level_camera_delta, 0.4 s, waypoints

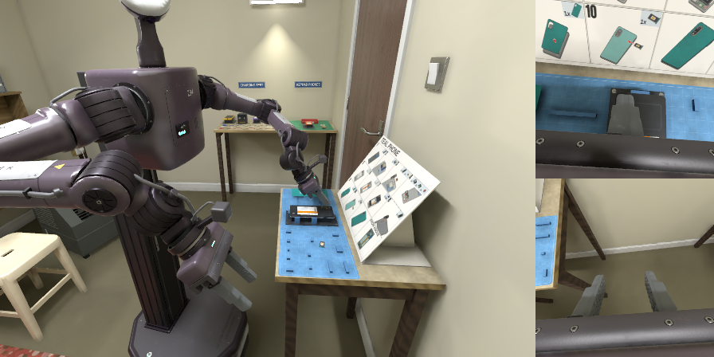R -44 368 331, 64 77 -6, -10 0 -99, 50. L 208 476 816, 63 77 -5, -8 0 -100, 0. Base. Camera 535, -1 42 91, 100 2 0

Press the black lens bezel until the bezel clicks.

R500500500 L497513501 B500500500
